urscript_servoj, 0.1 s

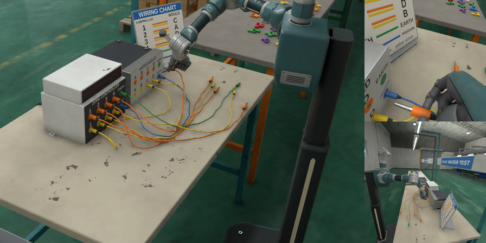R joints 97 37 -125 98 -113 91 5, 555 -250 977, 40 -8 -91, -34 -94 -7, 4, tips 18 32 107, 19 57 109, 6 45 63, -10 42 56, -22 42 51. Torso joints 800. Base. Camera 107 1688 1948, 16 -83 -53, -97 -24 7
servoj([1.6918, 0.6413, -2.1792, 1.7180, -1.9745, 1.5846, 0.0942])
rq_move(245)
set_thumb([0.018, 0.032, 0.107])
set_index([0.019, 0.057, 0.109])
set_middle([0.006, 0.045, 0.063])
set_ring([-0.010, 0.042, 0.056])
set_little([-0.022, 0.042, 0.051])
set_torso([0.800])
set_base([0.000, 0.000, 0.0000])

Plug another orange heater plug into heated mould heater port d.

servoj([1.6896, 0.6604, -2.2065, 1.7133, -2.0555, 1.4921, -0.0028])
rq_move(255)
set_thumb([0.019, 0.048, 0.099])
set_index([0.021, 0.041, 0.099])
set_ring([-0.011, 0.042, 0.057])
set_little([-0.022, 0.042, 0.050])
set_torso([0.798])
set_base([0.000, 0.000, 0.0003])
